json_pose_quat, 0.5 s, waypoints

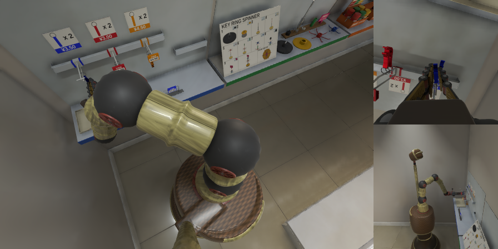R 711 191 206, 98 -21 0, 20 94 -29, 11. Base. Camera 27 156 826, 36 -28 -89, -61 -79 0
{"arm": {"position": [0.711, 0.191, 0.206], "rotation": [0.685, -0.027, 0.706, -0.177], "gripper": 0.011}, "base": [0.000, 0.000, 0.000]}

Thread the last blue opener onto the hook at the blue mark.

{"arm": {"position": [0.717, 0.204, 0.197], "rotation": [0.702, 0.071, 0.705, -0.078], "gripper": 0.000}}
